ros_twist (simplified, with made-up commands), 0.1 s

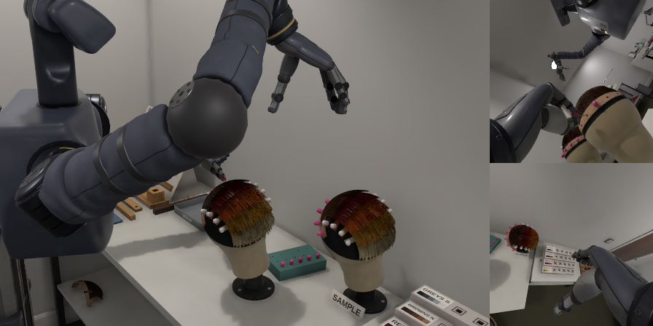R 487 -148 618, 0 0 -100, 100 0 0, 96, tips 15 -12 123, 21 106 124, 4 106 125, -13 107 122, -28 104 102. L 419 316 299, 39 -83 -41, 24 52 -82, 0, tips 15 -36 124, 16 -57 125, 7 -45 63, -10 -43 56, -22 -42 51. Base. Camera 189 -1001 849, 20 91 -36, 98 -21 3

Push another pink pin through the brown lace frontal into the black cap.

right_twist: {linear: {x: 0.000, y: 0.000, z: 0.000}, angular: {x: 0.00, y: 0.00, z: 0.00}}
right_gripper: {position: 0.096}
right_thumb: {thumb_x: 0.000, thumb_y: 0.000, thumb_z: 0.000}
right_index: {index_x: 0.000, index_y: 0.000, index_z: 0.000}
right_middle: {middle_x: 0.000, middle_y: 0.000, middle_z: 0.000}
right_ring: {ring_x: 0.000, ring_y: 0.000, ring_z: 0.000}
right_little: {little_x: 0.000, little_y: 0.000, little_z: 0.000}
left_twist: {linear: {x: 0.006, y: -0.016, z: -0.019}, angular: {x: 0.00, y: 0.00, z: 0.00}}
left_gripper: {position: 0.000}
left_thumb: {thumb_x: 0.000, thumb_y: 0.000, thumb_z: 0.000}
left_index: {index_x: 0.000, index_y: 0.000, index_z: 0.000}
left_middle: {middle_x: 0.000, middle_y: 0.000, middle_z: 0.000}
left_ring: {ring_x: 0.000, ring_y: 0.000, ring_z: 0.000}
left_little: {little_x: 0.000, little_y: 0.000, little_z: 0.000}
cmd_vel: {linear: {x: 0.000, y: 0.000}, angular: {z: 0.00}}
